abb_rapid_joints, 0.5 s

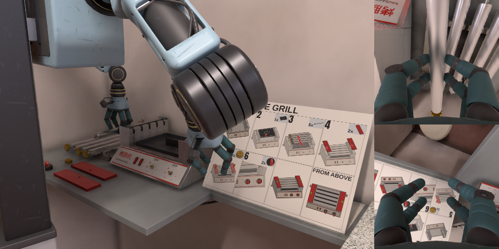R joints -3 57 -50 137 9 -68 -55, 322 -158 142, 44 14 -89, -53 84 -13, 36, tips 19 -26 131, 19 26 131, -19 26 131, -19 -26 131. L joints 31 86 -71 103 76 -55 -45, 328 449 105, -4 1 -100, -41 91 2, 19, tips 19 18 130, 19 -17 131, -19 -17 131, -19 18 130. Torso joints 903. Base. Camera -187 -763 445, 56 79 -24, 82 -58 -1
T_ROB_R: MoveAbsJ [-3.1,56.9,-50.1,136.7,8.5,-67.9,-55.1], vmax, fine, tool0;
T_ROB_R: g_MoveTo 35.7;
T_ROB_R: Set_thumb [18.6,-25.8,131.2];
T_ROB_R: Set_index [18.6,26.1,131.3];
T_ROB_R: Set_middle [-18.6,26.1,131.3];
T_ROB_R: Set_ring [-18.6,-25.8,131.3];
T_ROB_L: MoveAbsJ [31.4,85.5,-70.7,102.6,75.7,-55.1,-45.0], vmax, fine, tool0;
T_ROB_L: g_MoveTo 18.7;
T_ROB_L: Set_thumb [18.6,18.1,129.5];
T_ROB_L: Set_index [18.6,-16.8,130.5];
T_ROB_L: Set_middle [-18.6,-16.8,130.5];
T_ROB_L: Set_ring [-18.6,18.2,130.2];
Set_torso [902.9];
Set_base [0.0,0.0,0.0];

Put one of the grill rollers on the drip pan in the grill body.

T_ROB_R: MoveAbsJ [-3.2,57.1,-50.0,136.8,8.5,-67.8,-55.0], vmax, fine, tool0;
T_ROB_R: g_MoveTo 36.0;
T_ROB_R: Set_thumb [18.6,-26.1,131.4];
T_ROB_R: Set_index [18.6,26.4,131.5];
T_ROB_R: Set_middle [-18.6,26.4,131.5];
T_ROB_R: Set_ring [-18.6,-26.1,131.5];
T_ROB_L: MoveAbsJ [38.3,89.7,-62.6,109.3,84.2,-70.6,-8.0], vmax, fine, tool0;
T_ROB_L: g_MoveTo 4.3;
T_ROB_L: Set_thumb [18.6,-4.5,118.8];
T_ROB_L: Set_index [18.6,18.0,109.6];
T_ROB_L: Set_middle [-18.6,18.1,109.6];
T_ROB_L: Set_ring [-18.6,-17.7,109.2];
